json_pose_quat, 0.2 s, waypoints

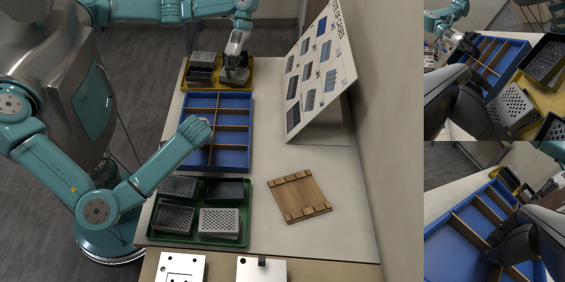R 479 -71 27, 1 7 -100, -2 100 6, 1, tips 16 38 125, 22 54 126, 5 54 126. L 554 245 69, 0 0 -100, 27 96 0, 48, tips 15 -4 125, 15 -90 125, 6 -44 74. Base. Camera 647 -716 826, -13 63 -76, 99 11 -8
{"right": {"position": [0.479, -0.071, 0.027], "rotation": [0.005, -0.008, 0.999, 0.033], "gripper": 0.001, "thumb": [0.016, 0.038, 0.125], "index": [0.022, 0.054, 0.126], "middle": [0.005, 0.054, 0.126]}, "left": {"position": [0.554, 0.245, 0.069], "rotation": [0.000, -0.136, -0.991, 0.002], "gripper": 0.048, "thumb": [0.015, -0.004, 0.125], "index": [0.015, -0.090, 0.125], "middle": [0.006, -0.044, 0.074]}, "base": [0.000, 0.000, 0.000]}

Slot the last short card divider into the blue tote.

{"right": {"gripper": 0.005, "thumb": [0.016, 0.037, 0.125], "index": [0.022, 0.057, 0.126], "middle": [0.005, 0.057, 0.126]}, "left": {"position": [0.555, 0.245, 0.058], "thumb": [0.015, -0.003, 0.124], "middle": [0.006, -0.044, 0.075]}}
